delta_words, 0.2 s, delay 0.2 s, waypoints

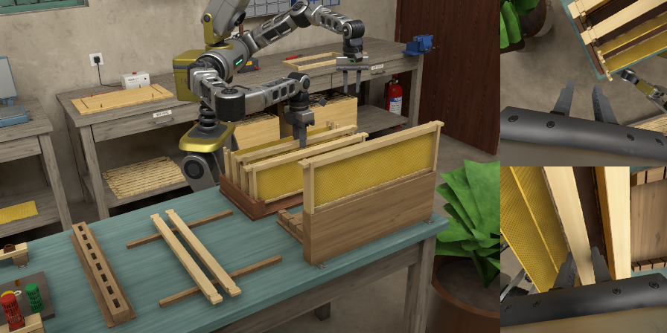R 129 622 1506, 0 100 0, 48 -1 -88, 25. L 335 500 1688, 0 100 0, -98 0 20, 30. Base. Camera 801, -3 42 91, 100 6 0

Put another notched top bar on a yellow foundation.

R down 13 close 10 L right 0 B500500500
